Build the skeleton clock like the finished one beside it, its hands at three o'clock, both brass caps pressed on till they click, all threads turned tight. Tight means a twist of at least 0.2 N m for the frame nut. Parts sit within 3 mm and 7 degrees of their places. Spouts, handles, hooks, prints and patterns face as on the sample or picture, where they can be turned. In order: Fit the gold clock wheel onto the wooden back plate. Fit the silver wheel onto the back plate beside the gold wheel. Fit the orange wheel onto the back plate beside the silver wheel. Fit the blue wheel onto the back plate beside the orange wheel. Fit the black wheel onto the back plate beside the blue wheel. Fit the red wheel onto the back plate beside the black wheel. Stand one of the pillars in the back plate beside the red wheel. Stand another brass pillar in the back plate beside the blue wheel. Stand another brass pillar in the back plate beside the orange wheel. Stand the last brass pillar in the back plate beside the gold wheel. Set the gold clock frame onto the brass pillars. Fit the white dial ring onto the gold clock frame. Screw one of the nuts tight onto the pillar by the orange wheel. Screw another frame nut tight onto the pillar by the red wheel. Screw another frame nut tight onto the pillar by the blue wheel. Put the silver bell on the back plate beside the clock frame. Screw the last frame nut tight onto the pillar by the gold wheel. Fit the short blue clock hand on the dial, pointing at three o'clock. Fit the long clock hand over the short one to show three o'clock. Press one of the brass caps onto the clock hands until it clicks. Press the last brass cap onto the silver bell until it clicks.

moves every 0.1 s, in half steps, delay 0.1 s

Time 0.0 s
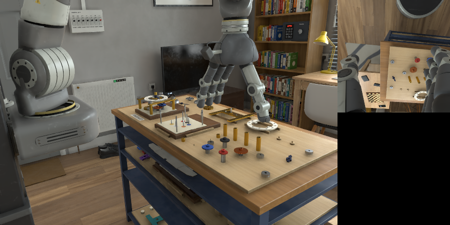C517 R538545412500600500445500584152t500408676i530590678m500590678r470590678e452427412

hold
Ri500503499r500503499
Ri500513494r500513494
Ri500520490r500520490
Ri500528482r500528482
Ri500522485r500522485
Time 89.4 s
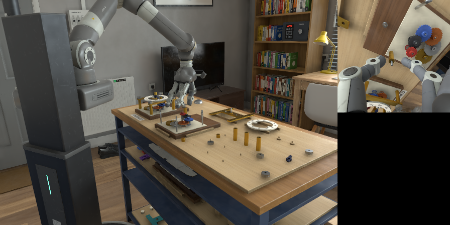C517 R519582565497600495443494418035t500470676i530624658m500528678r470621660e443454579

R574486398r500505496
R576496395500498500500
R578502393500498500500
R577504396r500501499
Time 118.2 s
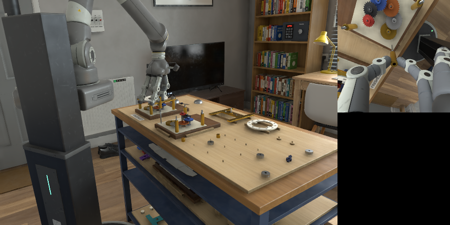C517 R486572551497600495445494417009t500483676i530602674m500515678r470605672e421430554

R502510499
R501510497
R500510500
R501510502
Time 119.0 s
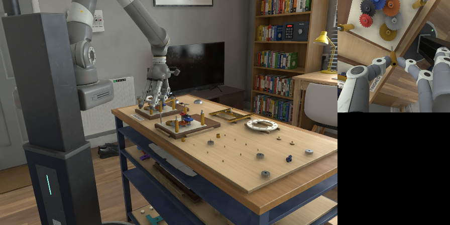C517 R487577551496600495445493417009t500483676i530602674m500515678r470605672e424433558

R500510500
R500508500
R500508500
R500510500
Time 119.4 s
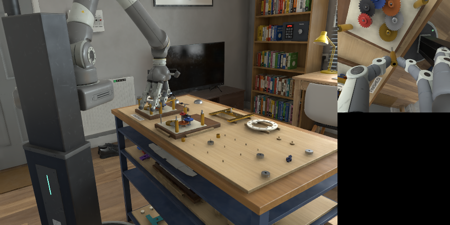C517 R487579551496600494445493417009t500483676i530602674m500515678r470605672e426434560

R500510500
R499510498
R499510498
R500510500
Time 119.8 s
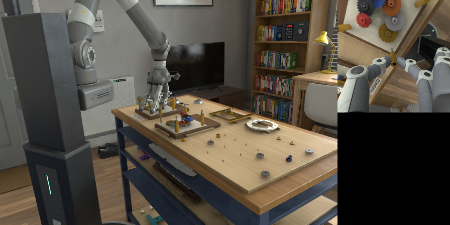C517 R486581550496600494445493417009t500483676i530602674m500515678r470605672e428435561

R500510500
R500510500
R500510500
R500510500
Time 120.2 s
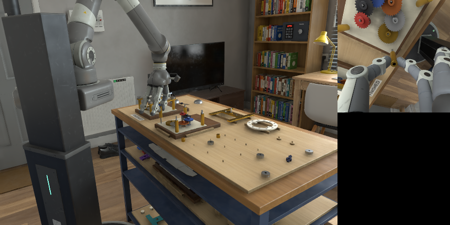C517 R487584551496600494445493417009t500483676i530602674m500515678r470605672e430437563

R500510500
R500510500
R500510500
R500508500
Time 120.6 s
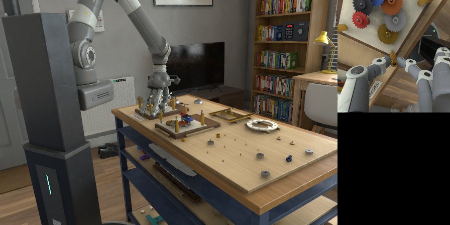C517 R487586551496600494445493417009t500483676i530602674m500515678r470605672e431438564

R500508500
R499510498
R500510500
R500510500
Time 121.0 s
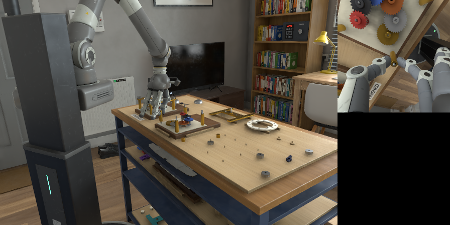C517 R486588550496600494445493417009t500483676i530602674m500515678r470605672e433439565

R500510500
R500510500
R500510500
R500508500
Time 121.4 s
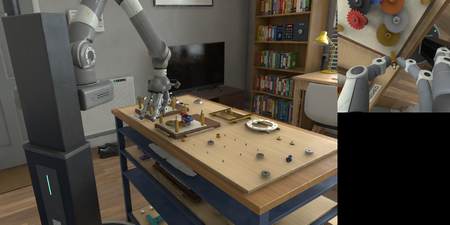C517 R487591551496600494445493417009t500483676i530602674m500515678r470605672e434440566

hold
hold
Rt500511496i500506497m500482493
Rt500504499i500502499m500493498r500501499
Rt500499500i500499500m500501500r500501500
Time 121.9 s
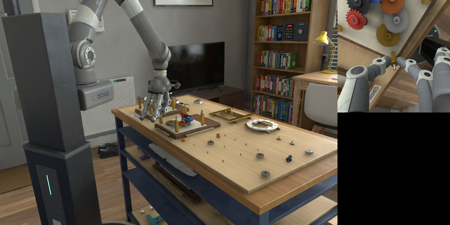C517 R487591551496600495445493417009t500483675i530602674m500515678r470605672e435441566

Rt500498500i500497502m500502500
Rt500497500m500503500r500502499
Rt500496500i500497502m500503500
Rt500488500i500510494m500511500r500509494
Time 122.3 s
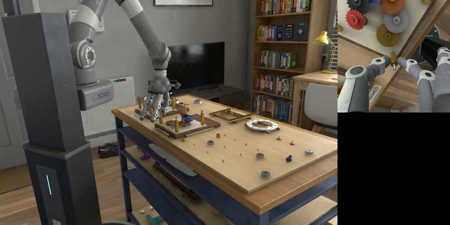C517 R487591551496600495445493417014t500481676i530602674m500518678r470605672e435441566

Rt500486500i500510494m500513500r500513490
Ri500516489
Ri500510493r500508493
Ri500508494r500509493
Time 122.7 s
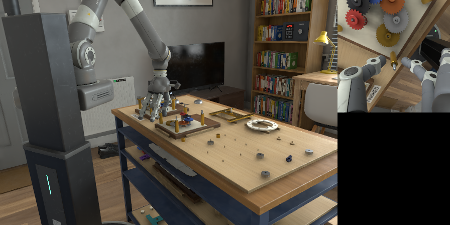C517 R486591551496600494445493417039t500468676i530613667m500530679r470616664e435441567

Ri500507494
R500498500i500507494r500505496
R500484500
R500468500500498500500i500505496r500501499
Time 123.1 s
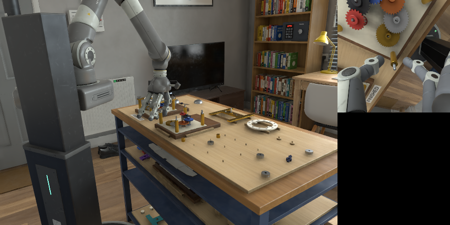C517 R487591551496600495445493417042t500466676i530619662m500532679r470624658e435440566

R518450506500482500500i500504496
R543438513500462500500i500502498
R569448521500442500500
R587468526500428500500r500502498
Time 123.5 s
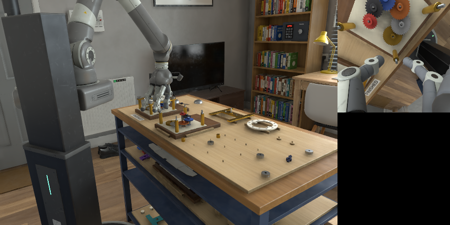C517 R491581552497600494458494410042t500466676i530624658m500532679r470623658e430436561

R595486528500420500500
R595494528500420500500
R593496529500420500500
R593498529502420499500
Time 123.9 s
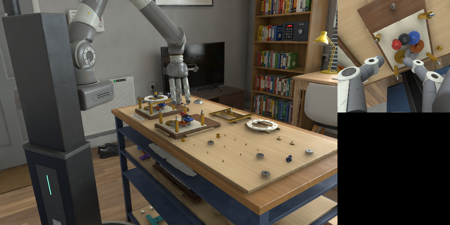C517 R511577558500600493515493401042t500466676i530624657m500532679r470623659e440438560

R593498529502420499500
R594498527502420499500
R592498528502420499500r500503497
R593498529502420499500
